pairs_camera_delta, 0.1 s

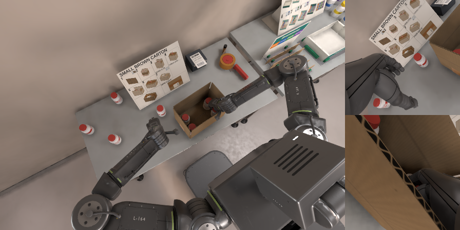R 258 -32 1003, 30 39 87, -63 -60 49, 32, tips 13 14 105, 18 56 105, 3 62 105, -10 58 102, -23 54 92. L -65 67 809, 10 38 92, 38 84 -39, 62, tips 12 -2 105, 17 -76 106, 4 -76 106, -10 -77 102, -23 -77 91. Base. Camera 1061, -8 -32 -95

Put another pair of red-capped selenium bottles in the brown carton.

R: position x=+1 y=+1 z=+4 rotation rx=+1.2 ry=+0.1 rz=+0.1 grip=+2 thumb thumb_x=+0 thumb_y=+0 thumb_z=+0 index index_x=-1 index_y=+2 index_z=+0 middle middle_x=+0 middle_y=+1 middle_z=+0 ring ring_x=+0 ring_y=+1 ring_z=+0 little little_x=+0 little_y=+2 little_z=+0 | L: position x=+0 y=+0 z=+0 grip=+1 index index_x=+0 index_y=+0 index_z=+0 ring ring_x=+0 ring_y=+0 ring_z=+0 little little_x=+0 little_y=-1 little_z=+0 | base forward=+0 left=+0 turn_left=+0.0
